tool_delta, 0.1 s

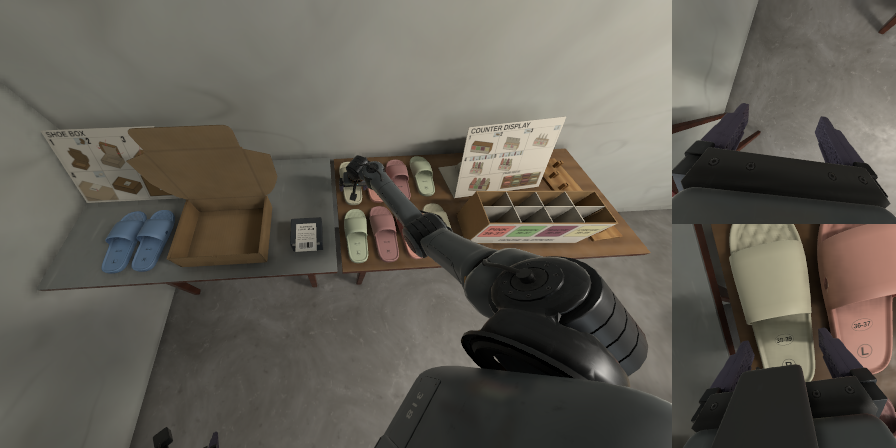R 76 800 651, -2 94 34, 100 0 6, 94. L -341 719 -202, -35 93 13, 91 30 30, 94. Base. Head -49 60. Camera 1586, 0 87 50, 100 0 0

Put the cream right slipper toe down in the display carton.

R494500516500500500500 L500500500
